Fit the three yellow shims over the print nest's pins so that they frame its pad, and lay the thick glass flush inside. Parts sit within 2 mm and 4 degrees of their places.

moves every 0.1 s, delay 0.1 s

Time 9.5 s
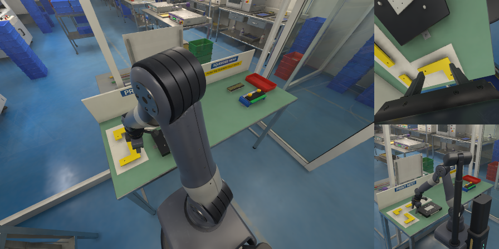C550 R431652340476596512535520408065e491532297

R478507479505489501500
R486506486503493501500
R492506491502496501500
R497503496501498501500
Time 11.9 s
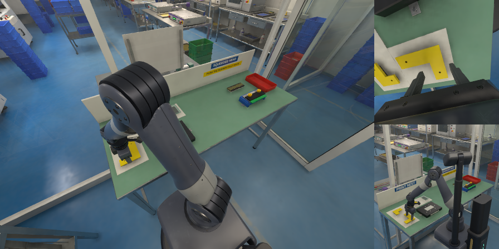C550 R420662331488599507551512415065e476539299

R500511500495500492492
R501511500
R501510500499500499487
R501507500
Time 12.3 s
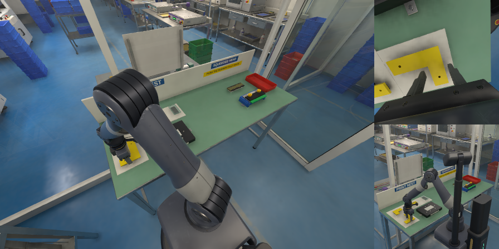C550 R419668331500600499552499414053e469544303

R501505500
hold
hold
R501499500500500500482
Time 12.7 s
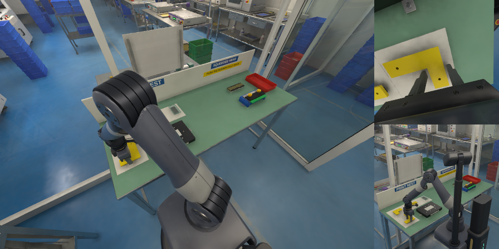C550 R419670331500600499552499414051e467545304

hold
hold
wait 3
R500494500500500500490
R501487500500499500500
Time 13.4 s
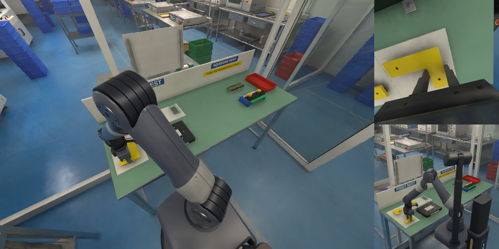C550 R420670331501600499552499414039e467545304

R505478503501496500500
R510473508501490500500
R514477513500478500500
R517486516499467500500
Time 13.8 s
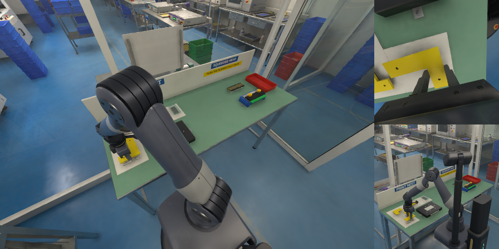C550 R420663332501600500556500417039e473541302

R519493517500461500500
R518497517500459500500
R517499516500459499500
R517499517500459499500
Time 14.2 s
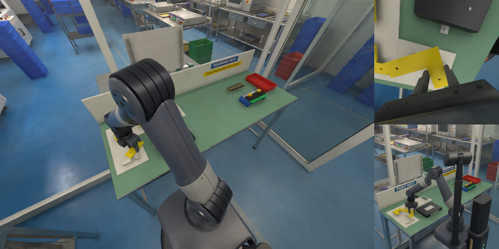C550 R428658340500600499592500462039e478539304

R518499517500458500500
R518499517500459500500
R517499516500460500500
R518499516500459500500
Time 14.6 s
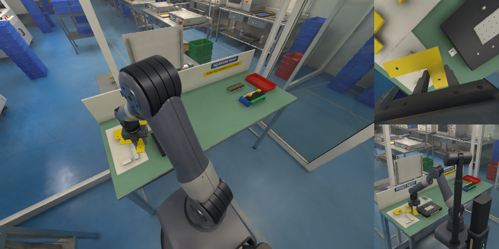C550 R435658348500600499597500523039e481539307

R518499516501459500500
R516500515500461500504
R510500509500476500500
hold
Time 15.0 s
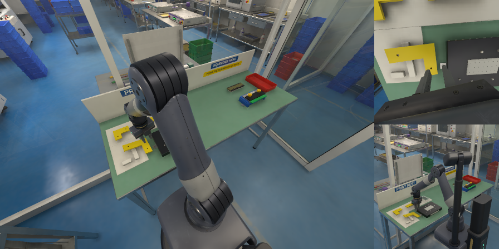C550 R442658354500600500572500570029e484539310

hold
R501499500500500500500
R501499500500500500532
R497500499500504501500
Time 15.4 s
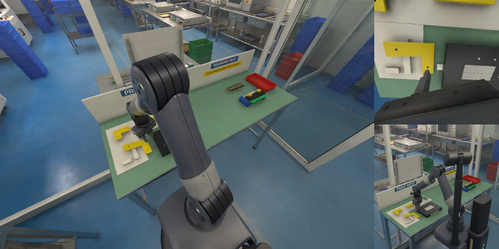C550 R443658356500600500561500579033e485539310

R493501498501509501500
R491501498502517502500
R489500498502526504500
R488500498502535506500
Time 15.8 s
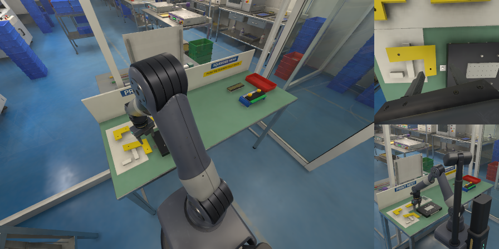C550 R441658355498600501572500570065e484539310

R488500498502539508500
R487501498502540509500
R487501498501540509500
R487500498500540510500
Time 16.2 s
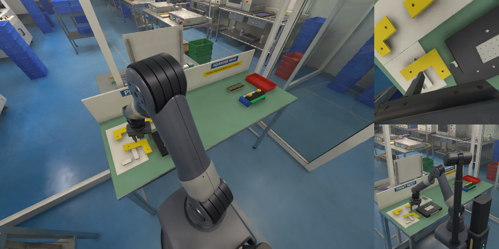C550 R435659354490599508598508520065e483539308

R487500498499539511500
R487500498498540512500
R487501499498540512500
R487500498497537512500
